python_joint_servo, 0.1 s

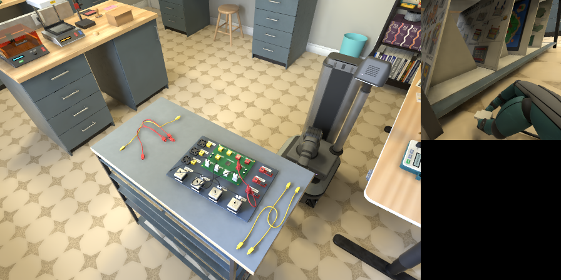R joints -11 100 -4 79 -151 57 -112, 538 5 44, 72 33 -61, 42 -91 0, 5, tips 13 28 104, 13 55 105, 5 38 53. Torso joints 14. Base. Camera 1334 232 1758, -51 -45 -73, -62 79 -5
arm.servo_j([-0.196, 1.744, -0.067, 1.371, -2.631, 1.003, -1.958])
arm.gripper.move(0.005)
arm.move_thumb(0.013, 0.028, 0.104)
arm.move_index(0.013, 0.055, 0.105)
arm.move_middle(0.005, 0.038, 0.053)
torso.move(0.014)
base.move(0.000, 0.000, 0.000)

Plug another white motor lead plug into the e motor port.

arm.servo_j([-0.198, 1.726, -0.070, 1.399, -2.634, 1.012, -1.950])
arm.gripper.move(0.000)
arm.move_thumb(0.013, 0.036, 0.102)
arm.move_index(0.014, 0.047, 0.103)
arm.move_middle(0.005, 0.038, 0.054)
